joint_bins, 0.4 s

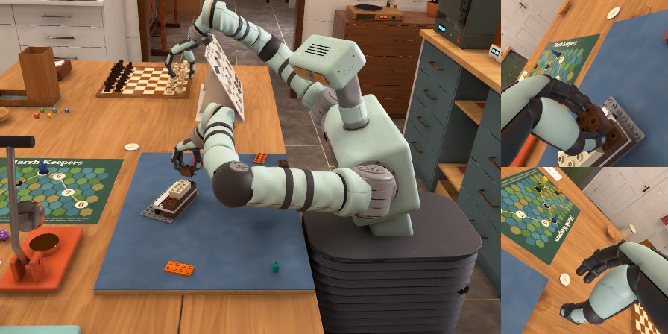R joints 126 79 -64 94 124 -118 92, 593 -268 309, -1 0 -100, 99 -17 -1, 39, tips 13 13 105, 21 65 105, 5 65 105. L joints 114 42 -72 104 93 -90 93, 561 -44 112, 1 0 -100, -91 41 -1, 26, tips 13 -19 104, 21 -58 105, 6 -58 105. Torso joints 94. Base. Camera 442 1098 775, -4 -87 -50, -100 3 3

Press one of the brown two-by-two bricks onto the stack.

128 128 128 128 128 128 128 124 128 128 128 128 128 128 128 128 128 123 128 125 132 119 130 133 36 128 128 128 128 128 128 128 128 128 128 128 128 128
